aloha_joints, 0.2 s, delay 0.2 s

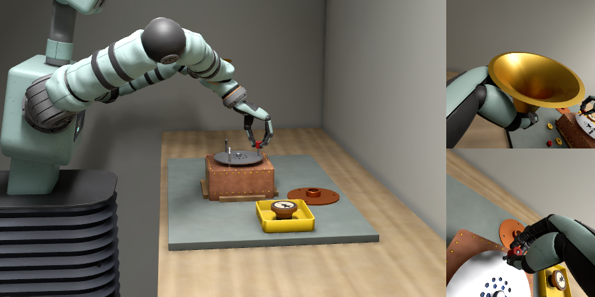R joints 125 54 -107 107 -131 82 -99, 570 -119 980, 4 2 -100, 94 -35 3, 7, tips 12 29 104, 20 49 105, 5 49 105. L joints 17 75 13 106 141 -56 50, 498 304 1078, 0 -95 -31, -100 0 0, 28, tips 13 -19 104, 20 -59 105, 6 -60 105. Torso joints 186. Base. Camera 349 -1661 1363, 8 97 -25, 100 -9 -1
[0.291, 1.309, 0.234, 1.852, 2.453, -0.985, 0.871, 0.34, 0.013, -0.019, 0.104, 0.020, -0.059, 0.105, 0.006, -0.060, 0.105, 2.185, 0.936, -1.874, 1.862, -2.288, 1.434, -1.724, 0.09, 0.012, 0.029, 0.104, 0.020, 0.049, 0.105, 0.005, 0.049, 0.105, 0.186, 0.000, 0.000, 0.000]

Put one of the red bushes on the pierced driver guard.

[0.293, 1.310, 0.233, 1.851, 2.453, -0.985, 0.872, 0.16, 0.014, -0.032, 0.101, 0.020, -0.053, 0.104, 0.005, -0.053, 0.103, 2.178, 0.935, -1.876, 1.862, -2.294, 1.429, -1.718, 0.00, 0.014, 0.040, 0.101, 0.019, 0.042, 0.103, 0.005, 0.044, 0.103, 0.186, 0.000, 0.000, 0.000]
